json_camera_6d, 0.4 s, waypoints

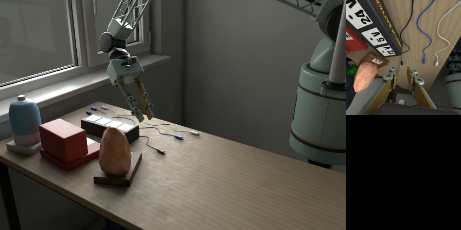R -111 -3 1334, 41 87 -26, 82 -23 52, 30. Base. Camera 643, 1 -92 -40
{"arm": {"position": [-0.111, -0.003, 1.334], "rotation": [-0.398, 0.429, 0.810, 0.819, -0.231, 0.525], "gripper": 0.030}, "base": [0.000, 0.000, 0.000]}

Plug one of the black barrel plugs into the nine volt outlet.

{"arm": {"position": [-0.110, 0.040, 1.307], "rotation": [-0.451, 0.507, 0.735, 0.724, -0.274, 0.633], "gripper": 0.030}, "base": [0.000, 0.000, 0.000]}
